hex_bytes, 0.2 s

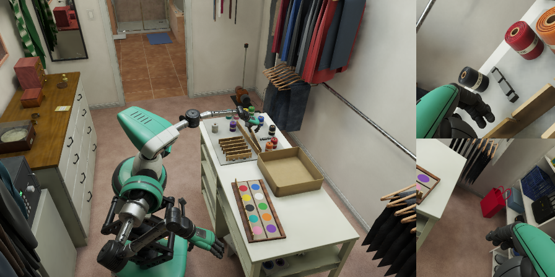R -10 1009 644, 0 100 0, 100 0 -2, 96, tips 15 -12 123, 21 106 124, 4 106 125, -13 107 122, -28 104 102. L 324 1223 1722, 0 98 21, -98 4 -18, 20, tips 15 -29 124, 24 -64 126, 6 -65 126, -10 -40 66, -21 -39 60. Base. Camera 1293, 0 60 80, 100 0 0

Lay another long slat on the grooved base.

80080080080080080000080080080080080080080080080080080080080080080082080988A800800800C9A800800800800800800800800800800800800800800800800800800
